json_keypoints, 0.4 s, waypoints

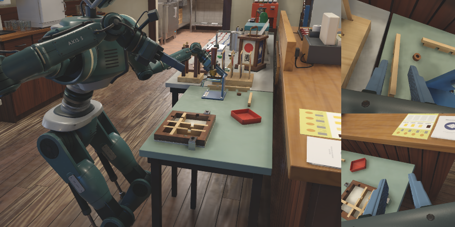R 417 -234 328, 74 42 -52, 50 -87 1, 36. L 453 605 82, 79 -6 -60, 0 -100 10, 36. Base. Camera 654 -1129 552, -26 89 -37, 96 28 0
{"right": {"points": [328.1, -284.4, 391.3, 403.0, -209.7, 328.2, 430.9, -258.0, 328.7]}, "left": {"points": [357.9, 612.7, 154.2, 453.2, 577.3, 84.5, 453.3, 633.1, 79.0]}, "base": [0.0, 0.0, 0.000]}

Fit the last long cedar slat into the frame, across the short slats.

{"right": {"points": [328.2, -284.1, 391.1, 403.1, -209.6, 327.9, 431.0, -257.9, 328.5]}, "left": {"points": [405.8, 607.5, 107.2, 501.4, 573.3, 37.4, 500.7, 629.0, 31.7]}}
